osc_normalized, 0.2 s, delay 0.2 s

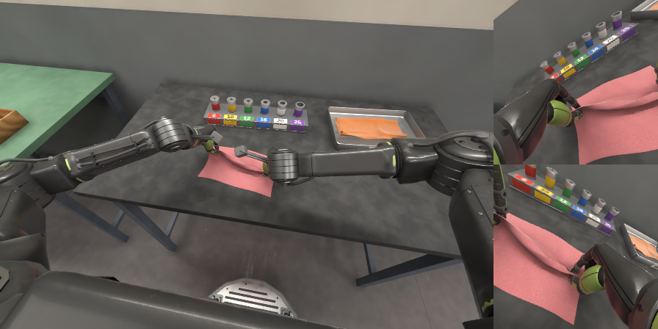R 479 13 17, 4 17 -98, 99 -13 2, 0, tips 16 38 123, 17 53 124, 6 44 64, -10 41 57, -22 41 51. L 517 190 50, 11 -17 -98, -99 2 -11, 0, tips 15 -40 124, 16 -53 126, 6 -45 64, -10 -42 58, -21 -41 52. Base. Head 10 52. Camera 97 14 542, 60 10 -79, 17 -99 0

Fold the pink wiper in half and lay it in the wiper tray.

[-0.001, 0.005, 0.017, 0.000, 0.000, 0.000, 1.00, -0.002, -0.018, 0.010, -0.001, 0.021, 0.009, 0.000, 0.000, 0.000, 0.000, 0.000, 0.000, 0.000, 0.000, 0.000, 0.000, 0.000, 0.000, 0.000, 0.000, 0.000, 1.00, 0.000, 0.000, 0.000, 0.000, 0.000, 0.000, 0.000, 0.000, 0.000, 0.000, 0.000, 0.000, 0.000, 0.000, 0.000, 0.000, 0.000, 0.000, 0.000, 0.000]
